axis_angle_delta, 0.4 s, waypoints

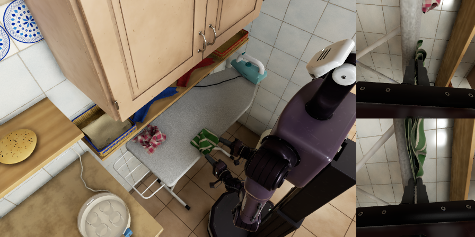R 378 -84 885, 99 9 -8, 8 0 100, 4. L 372 56 886, 97 -22 -8, 8 -2 100, 4. Base. Camera 51 623 2140, 40 -42 -81, -74 -67 -2

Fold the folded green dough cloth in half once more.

right position: 0.0 0.0 0.0; gripper: 0.5
left position: 0.1 -0.2 0.7; rotation: 0.67 0.68 -0.30 0.1; gripper: 4.0
base: 0.0 0.0 0.0
